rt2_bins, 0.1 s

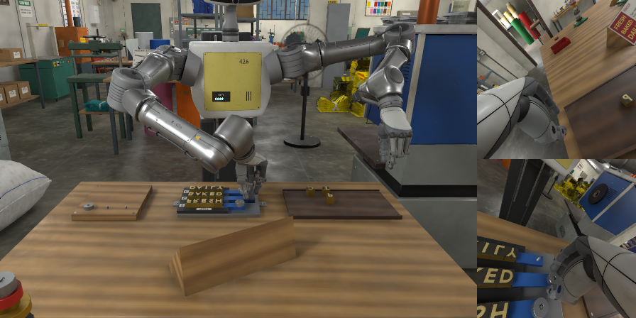R 563 -11 42, -2 2 -100, -79 61 3, 28, tips 15 28 134, 26 73 135, 6 73 135, -11 46 62. L 604 372 132, 0 0 -100, -100 9 0, 14, tips 15 -29 134, 16 -73 136, 7 -47 80, -11 -43 71. Base. Camera 1478 -184 478, -93 14 -34, 15 99 0

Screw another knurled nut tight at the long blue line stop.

0 128 128 128 128 128 172 180 128 128 128 128 128 128 128 128 128 128 128 129 128 128 128 128 128 128 221 128 128 128 128 128 128 128 128 128 128 128 128 128 128 128
